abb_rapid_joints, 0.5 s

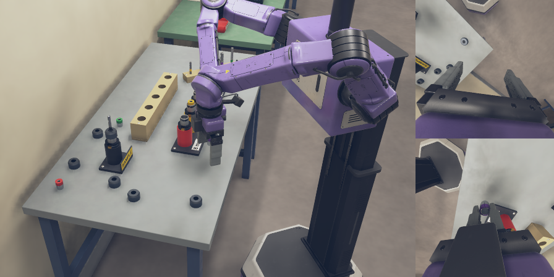R joints 107 43 53 122 -72 -73 9, 397 -146 128, 1 0 -100, 100 -5 1, 24. L joints 144 20 32 97 -16 -76 58, 514 158 320, 0 0 -100, 0 100 0, 94. Torso joints 828. Base. Camera 869 1127 1125, -27 -75 -60, -94 33 1
T_ROB_R: MoveAbsJ [107.4,42.7,52.8,122.0,-72.4,-72.7,8.9], vmax, fine, tool0;
T_ROB_R: g_MoveTo 23.9;
T_ROB_L: MoveAbsJ [144.0,19.7,32.4,96.7,-16.1,-75.7,58.1], vmax, fine, tool0;
T_ROB_L: g_MoveTo 94.0;
Set_torso [828.0];
Set_base [0.0,0.0,0.0];

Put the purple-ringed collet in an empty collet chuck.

T_ROB_R: MoveAbsJ [120.3,69.3,48.3,126.4,-63.9,-87.3,-8.4], vmax, fine, tool0;
T_ROB_R: g_MoveTo 0.3;
T_ROB_L: MoveAbsJ [144.1,19.7,32.4,96.6,-16.0,-75.9,58.2], vmax, fine, tool0;
Set_base [0.0,0.1,0.0];
